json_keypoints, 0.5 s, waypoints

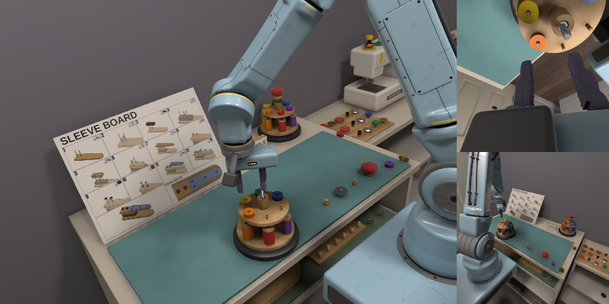R 382 237 182, 1 -1 -100, -58 -81 0, 38. Camera -135 595 645, 72 -47 -51, -60 -79 -12
{"arm": {"points": [381.6, 237.9, 302.2, 399.4, 260.8, 182.3, 365.4, 213.7, 182.3]}}

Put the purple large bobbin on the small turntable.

{"arm": {"points": [370.9, 126.2, 316.4, 383.2, 152.6, 196.3, 359.3, 98.5, 196.5]}}
